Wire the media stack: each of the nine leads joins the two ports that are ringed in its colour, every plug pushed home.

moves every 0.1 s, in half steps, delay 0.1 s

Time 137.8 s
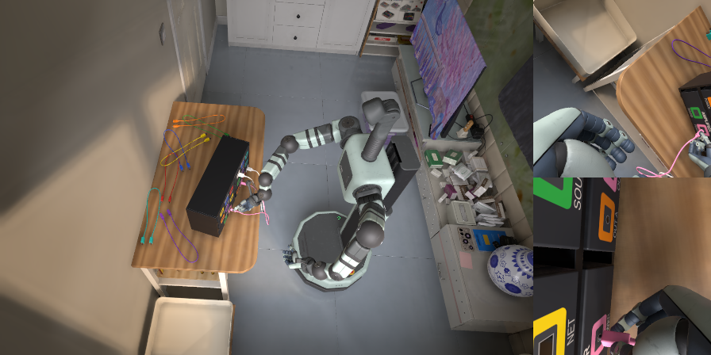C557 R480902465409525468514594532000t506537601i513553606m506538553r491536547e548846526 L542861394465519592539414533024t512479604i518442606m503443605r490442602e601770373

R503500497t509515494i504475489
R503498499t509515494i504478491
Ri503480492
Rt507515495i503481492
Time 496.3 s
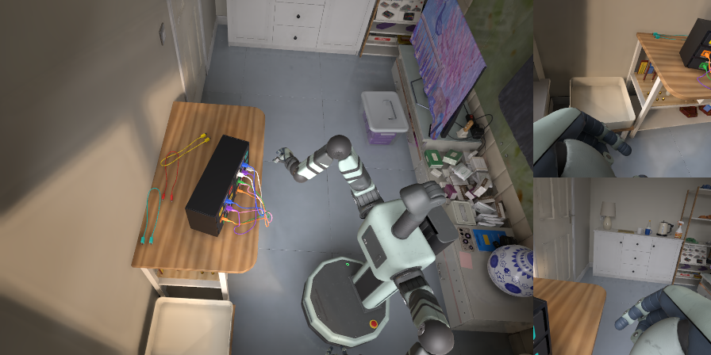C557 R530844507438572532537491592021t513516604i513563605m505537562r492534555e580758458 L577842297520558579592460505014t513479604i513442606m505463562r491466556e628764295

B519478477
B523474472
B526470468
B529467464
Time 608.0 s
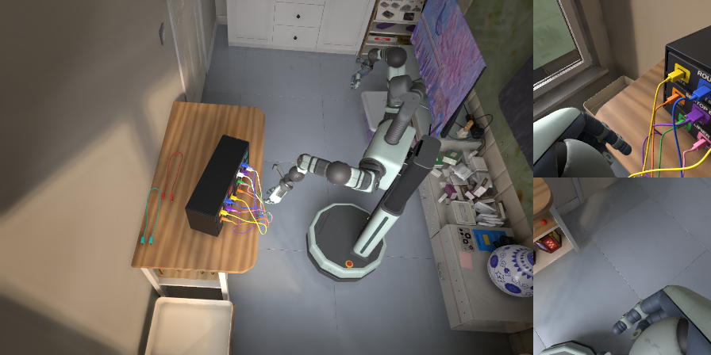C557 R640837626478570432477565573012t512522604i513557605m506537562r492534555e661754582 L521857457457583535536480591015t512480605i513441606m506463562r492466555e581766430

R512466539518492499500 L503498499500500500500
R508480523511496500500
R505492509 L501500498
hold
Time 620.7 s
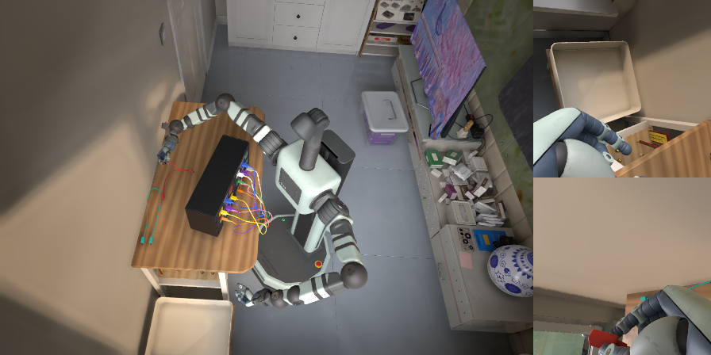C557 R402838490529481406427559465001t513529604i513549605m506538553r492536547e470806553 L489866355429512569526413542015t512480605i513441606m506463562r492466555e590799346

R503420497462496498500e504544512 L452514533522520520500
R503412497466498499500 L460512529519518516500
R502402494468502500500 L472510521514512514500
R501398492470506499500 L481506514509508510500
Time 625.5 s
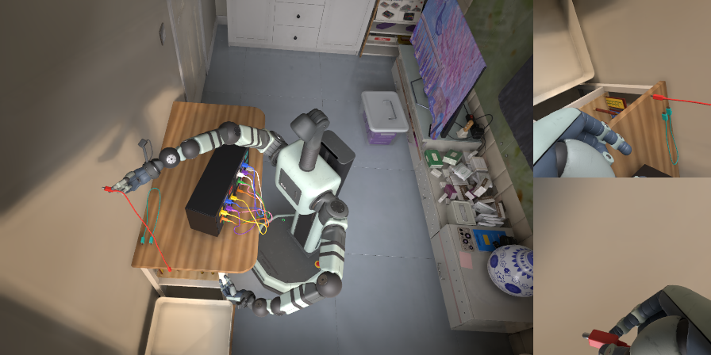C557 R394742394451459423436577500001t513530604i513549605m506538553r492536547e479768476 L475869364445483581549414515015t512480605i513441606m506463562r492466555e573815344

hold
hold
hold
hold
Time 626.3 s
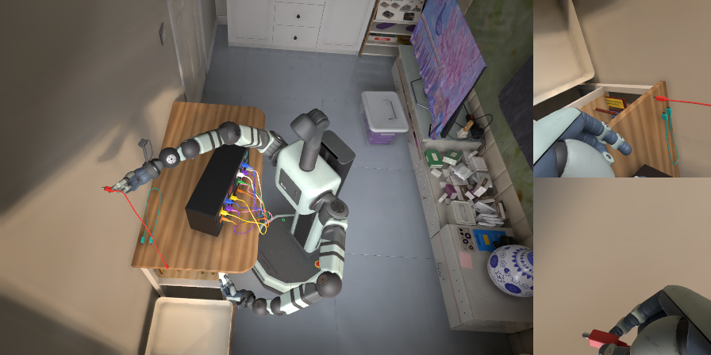C557 R394742394451459423436577500001t513530604i513549605m506538553r492536547e479768476 L475869364445483581549414515015t512480605i513441606m506463562r492466555e573815344

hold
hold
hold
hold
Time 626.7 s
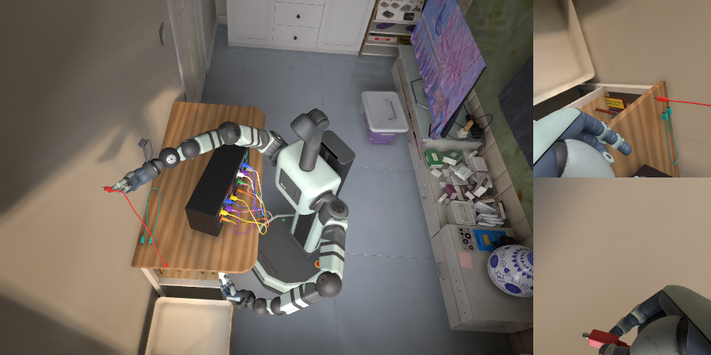C557 R394742394451459423436577500001t513530604i513549605m506538553r492536547e479768476 L475869364445483581549414515015t512480605i513441606m506463562r492466555e573815344

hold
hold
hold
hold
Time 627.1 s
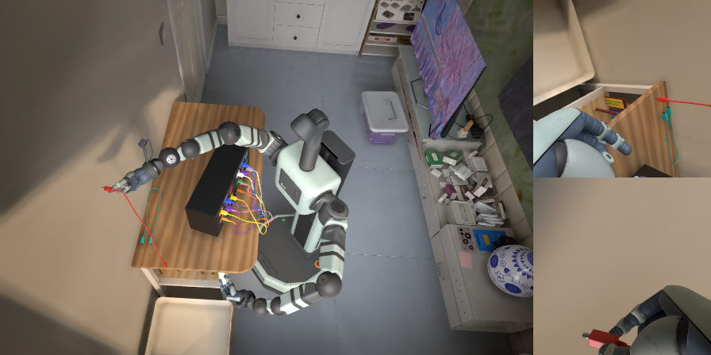C557 R394742394451459423436577500001t513530604i513549605m506538553r492536547e479768476 L475869364445483581549414515015t512480605i513441606m506463562r492466555e573815344

B500501500
B497505497
B493513492
B489522487
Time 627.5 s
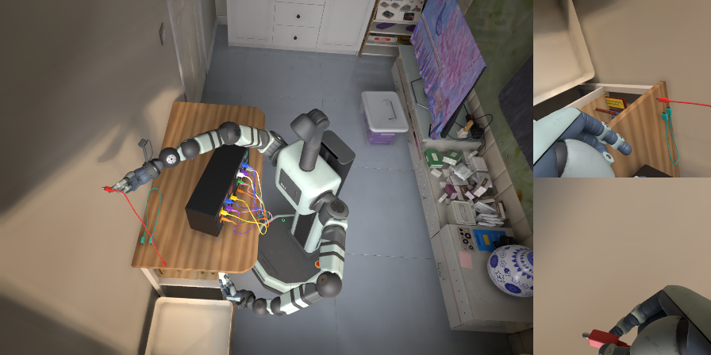C557 R394742395451460423436577500001t513530604i513549605m506538553r492536547e482768476 L475869364445483582549414515015t512480605i513441606m506463562r492466555e574815343

B485531482
B481539478
B478546474
B476551471
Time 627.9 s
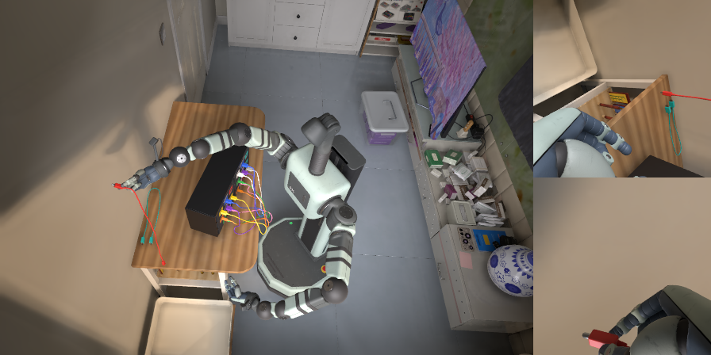C557 R404742398446459426436577504001t513530604i513549605m506538553r492536547e498767473 L484869362450483585550414512015t512480605i513441606m506463562r492466555e582815334

B474555468
B472559466
B471561465
B471562464
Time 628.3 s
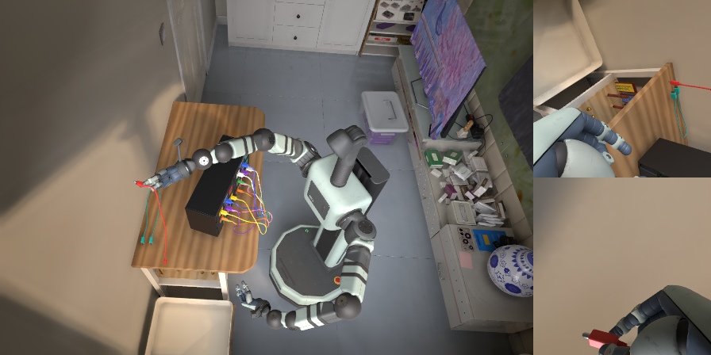C557 R419742400440459431437577510001t513530604i513549605m506538553r492536547e516768467 L495869358458483589551414508015t512480605i513441606m506463562r492466555e589815323

B472561464
L502498501 B473559466
B474555469
B476550471
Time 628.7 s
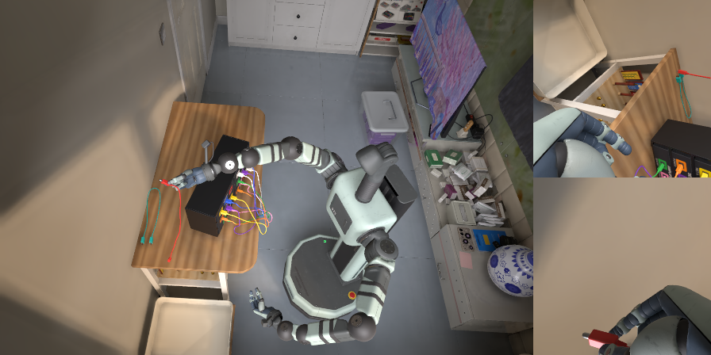C557 R438742401433459438438577516001t513530604i513549605m506538553r492536547e541768458 L509869351467482593552414502015t512480605i513441606m506463562r492466555e598815307

B479544474
B482538478
B485530483
B489521488
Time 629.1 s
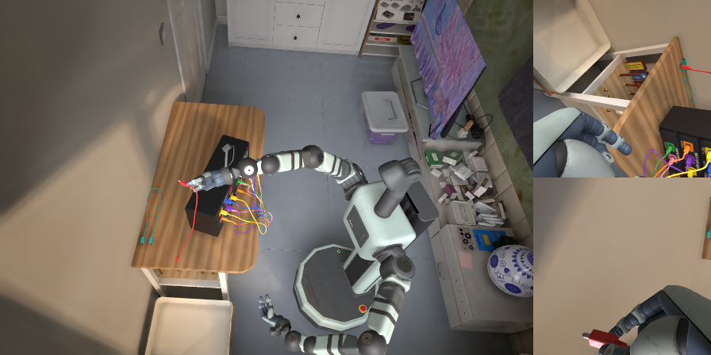C557 R452742400428459443440577521001t513530604i513549605m506538553r492536547e559768449 L519869345475482595552414498015t512480605i513441606m506463562r492466555e604815294

B494512493
hold
hold
hold
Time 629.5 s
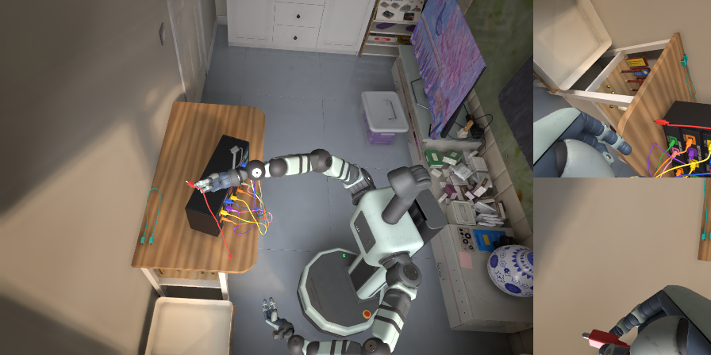C557 R456742400427459445440577523001t513530604i513549605m506538553r492536547e564768446 L522869343477482596552414497015t512480605i513441606m506463562r492466555e606815290

hold
hold
hold
hold
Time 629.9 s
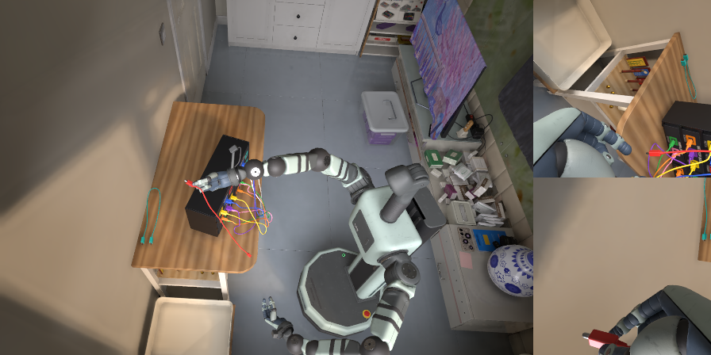C557 R456742400427459445440577523001t513530604i513549605m506538553r492536547e564768446 L521869343477483596552414497015t512480605i513441606m506463562r492466555e606815290

hold
hold
hold
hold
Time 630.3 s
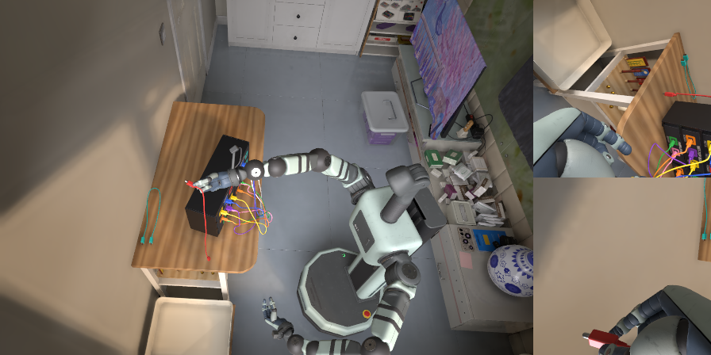C557 R456742400427459445440577523001t513530604i513549605m506538553r492536547e565768446 L521869343477483596552414497015t512480605i513441606m506463562r492466555e606815290

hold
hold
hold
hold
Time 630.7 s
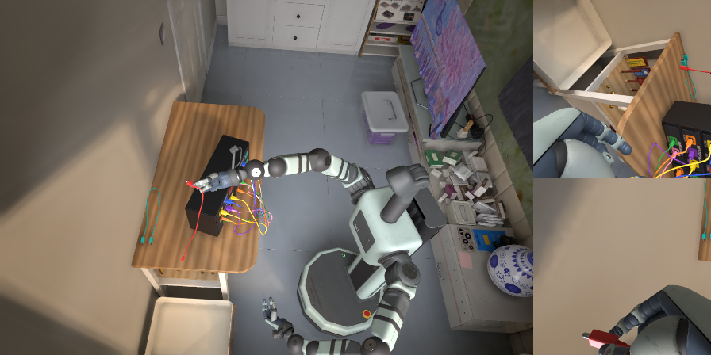C557 R456742400427459445440577523001t513530604i513549605m506538553r492536547e565768446 L522869343477483596552414497015t512480605i513441606m506463562r492466555e606815290

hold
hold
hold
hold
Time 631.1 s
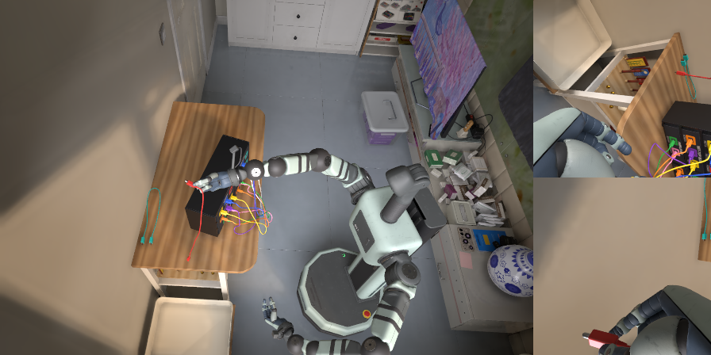C557 R456742400427459445440577523001t513530604i513549605m506538553r492536547e565768446 L521869343477483596552414497015t512480605i513441606m506463562r492466555e606815290

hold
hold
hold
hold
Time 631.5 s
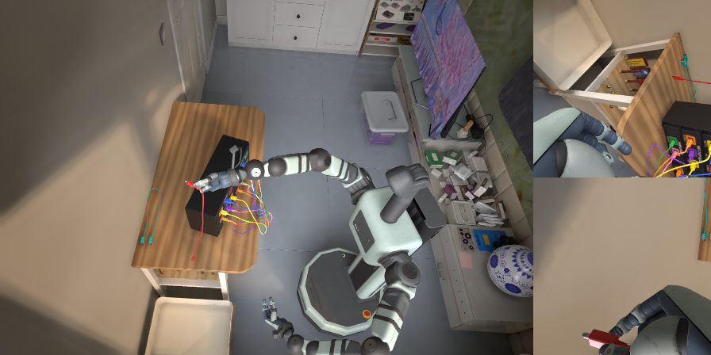C557 R456742400427459445440577523001t513530604i513549605m506538553r492536547e565768446 L521869343477483596552414497015t512480605i513441606m506463562r492466555e606815290

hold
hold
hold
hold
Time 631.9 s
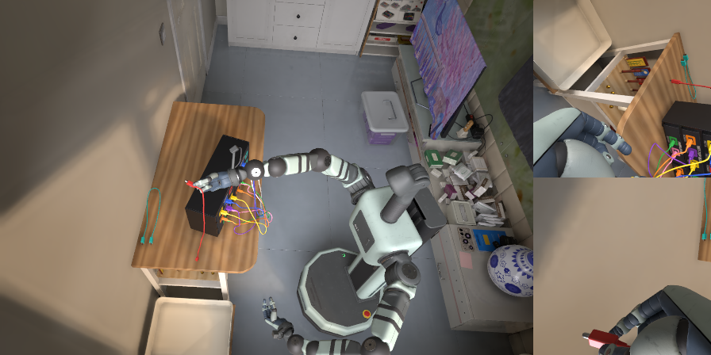C557 R456742400427459445440577523001t513530604i513549605m506538553r492536547e565768446 L521869343477483596552414497015t512480605i513441606m506463562r492466555e606815290

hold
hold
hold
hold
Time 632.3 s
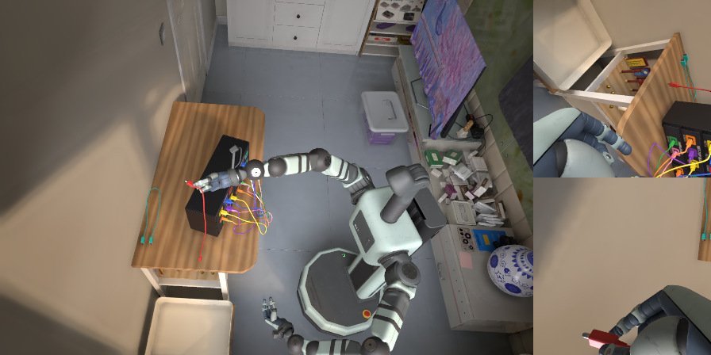C557 R456742400427459445440577523001t513530604i513549605m506538553r492536547e565768446 L521869343477483596552414497015t512480605i513441606m506463562r492466555e606815290

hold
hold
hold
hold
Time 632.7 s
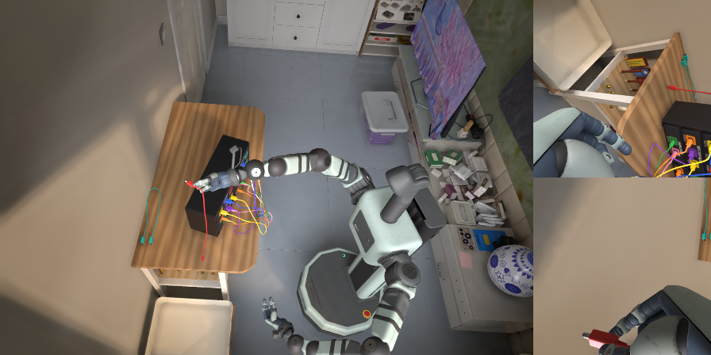C557 R456742400427459445440577523001t513530604i513549605m506538553r492536547e565768446 L521869343477483596552414497015t512480605i513441606m506463562r492466555e606815290

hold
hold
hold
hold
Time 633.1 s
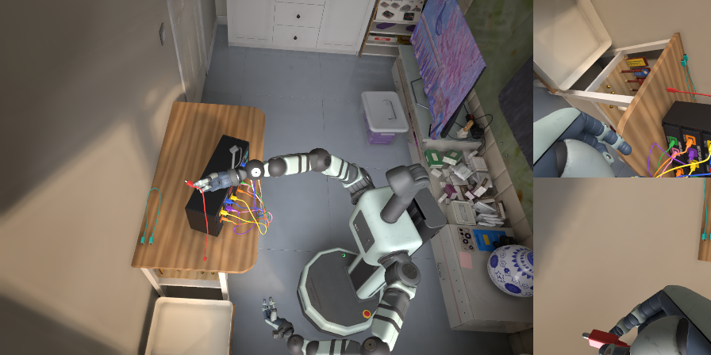C557 R456742400427459445440577523001t513530604i513549605m506538553r492536547e565768446 L521869343477483596552414497015t512480605i513441606m506463562r492466555e606815290

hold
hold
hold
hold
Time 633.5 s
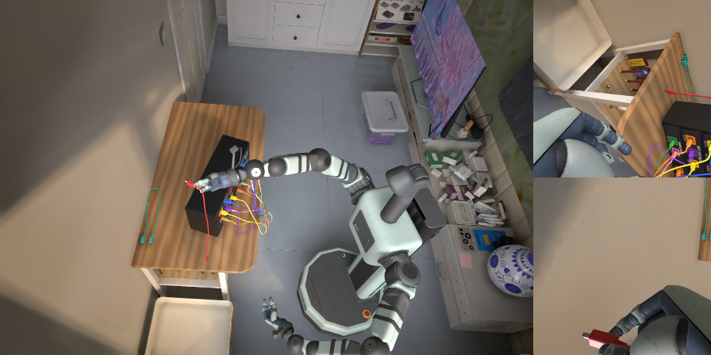C557 R456742400427459445440577523001t513530604i513549605m506538553r492536547e565768446 L521869343477483596552414497015t512480605i513441606m506463562r492466555e606815290

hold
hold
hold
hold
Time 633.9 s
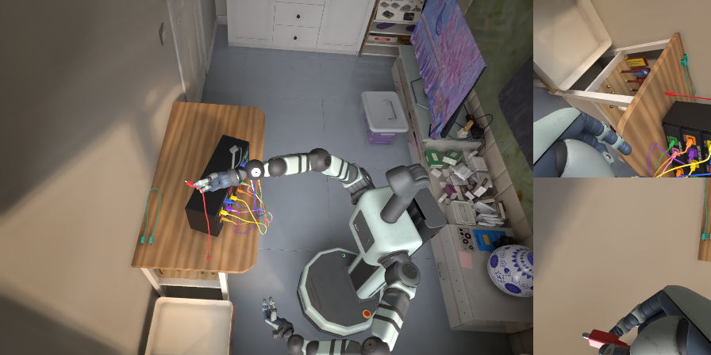C557 R456742400427459445440577523001t513530604i513549605m506538553r492536547e565768446 L521869343477483596552414497015t512480605i513441606m506463562r492466555e606815290

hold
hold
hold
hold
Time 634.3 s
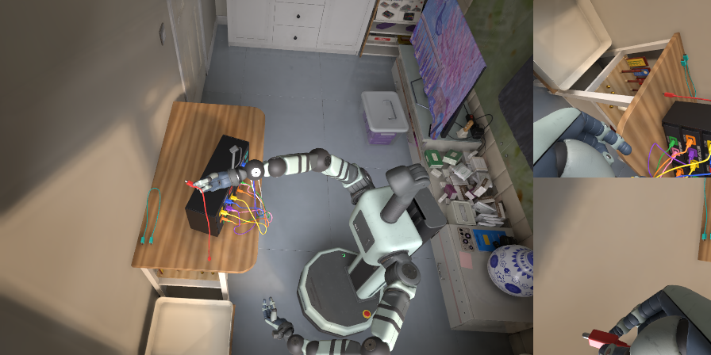C557 R456742400427459445440577523001t513530604i513549605m506538553r492536547e565768446 L521869343477483596552414497015t512480605i513441606m506463562r492466555e606815290

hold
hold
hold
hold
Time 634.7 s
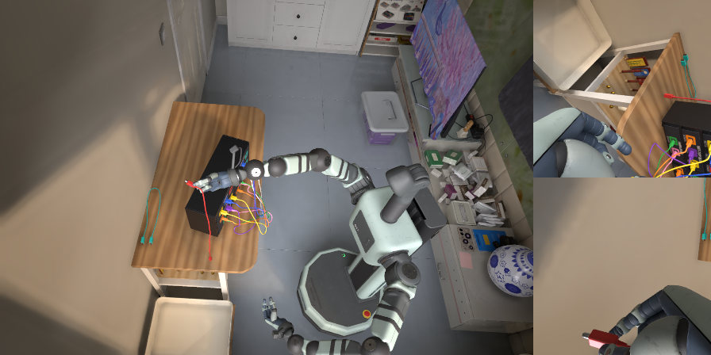C557 R456742400427459445440577523001t513530604i513549605m506538553r492536547e565768446 L521869343477483596552414497015t512480605i513441606m506463562r492466555e606815290

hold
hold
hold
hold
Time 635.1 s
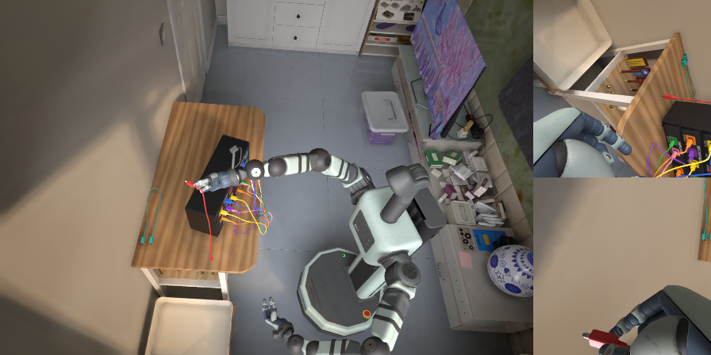C557 R456742400427459445440577523001t513530604i513549605m506538553r492536547e565768446 L521869343477483596552414497015t512480605i513441606m506463562r492466555e606815290

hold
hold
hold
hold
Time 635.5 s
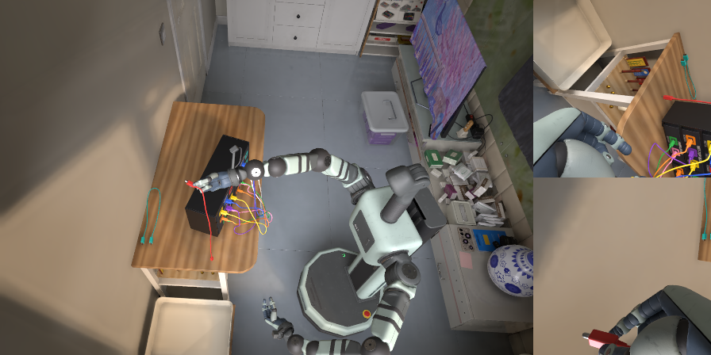C557 R456742400427459445440577523001t513530604i513549605m506538553r492536547e565768446 L521869343477483596552414497015t512480605i513441606m506463562r492466555e606815290

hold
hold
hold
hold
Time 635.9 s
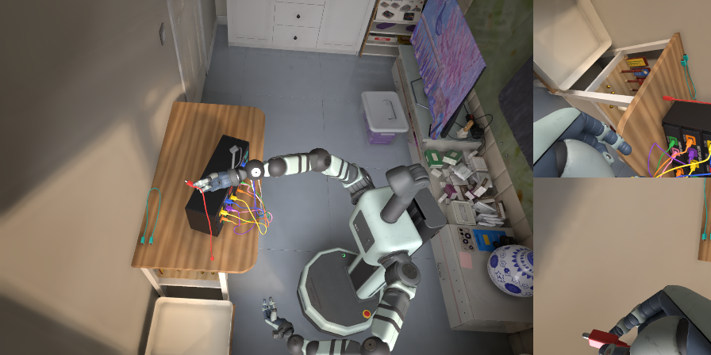C557 R456742400427459445440577523001t513530604i513549605m506538553r492536547e565768446 L521869343477483596552414497015t512480605i513441606m506463562r492466555e606815290

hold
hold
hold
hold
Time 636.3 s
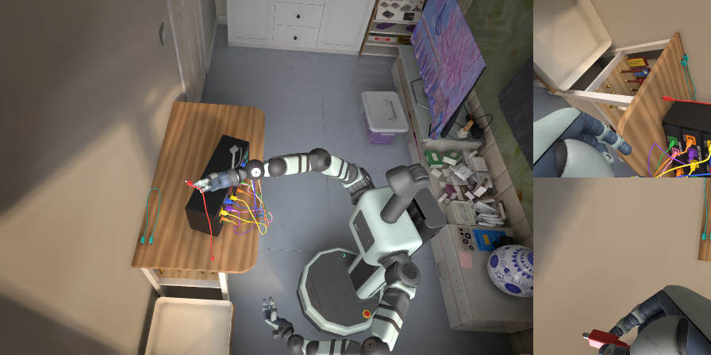C557 R456742400427459445440577523001t513530604i513549605m506538553r492536547e565768446 L521869343477483596552414497015t512480605i513441606m506463562r492466555e606815290

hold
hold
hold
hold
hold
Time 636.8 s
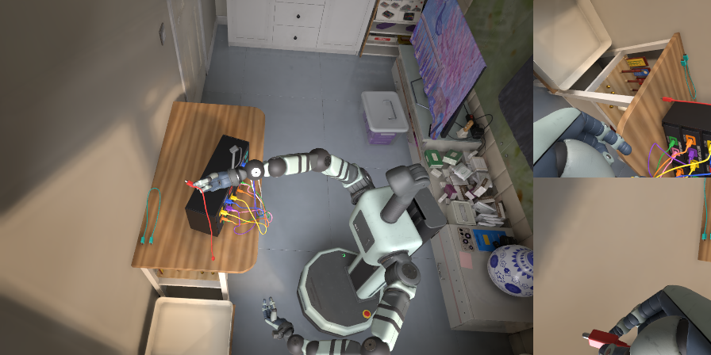C557 R456742400427459445440577523001t513530604i513549605m506538553r492536547e565768446 L521869343477483596552414497015t512480605i513441606m506463562r492466555e606815290

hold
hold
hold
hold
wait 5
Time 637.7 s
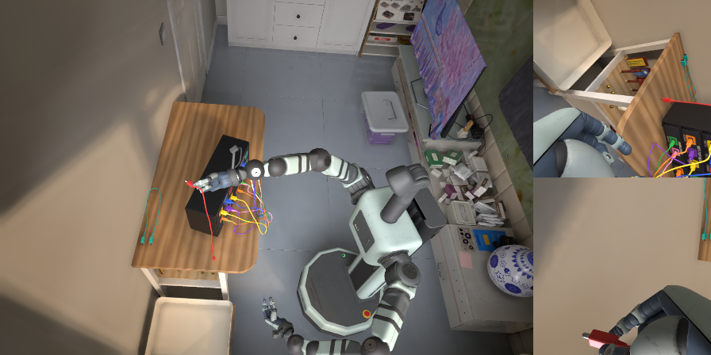C557 R456742400427459445440577523001t513530604i513549605m506538553r492536547e565768446 L521869343477483596552414497015t512480605i513441606m506463562r492466555e606815290

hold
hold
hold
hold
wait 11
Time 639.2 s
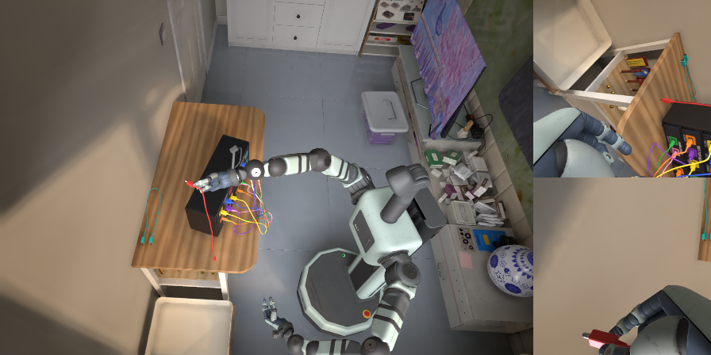C557 R456742400427459445440577523001t513530604i513549605m506538553r492536547e565768446 L521869343477483596552414497015t512480605i513441606m506463562r492466555e606815290

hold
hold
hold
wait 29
R505504504498498499500
